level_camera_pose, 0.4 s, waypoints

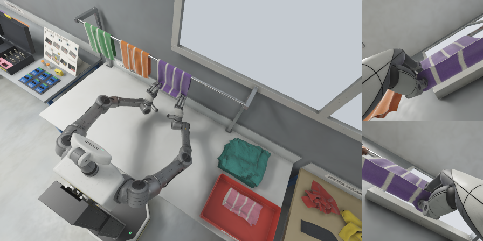R 126 1096 901, 32 -46 83, -23 -88 -41, 0, tips 20 56 129, 25 64 136, 5 57 133, -11 55 131. L -44 1097 993, 56 -47 69, 23 88 41, 0, tips 20 -56 129, 28 -63 136, 6 -58 134, -11 -55 132. Base. Camera 1461, 9 84 53, 99 -11 0
R531774475532454583477412459000t500500500i500500500m500500500r500500500 L489774498556453569523588541000t500500500i500500500m500500500r500500500 B500500500

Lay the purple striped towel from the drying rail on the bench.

R531773474532454583477412459000t502524485i495473487m500492496r500501500 L489774497556453569523588541000t503475485i493525488m500510495 B426500500
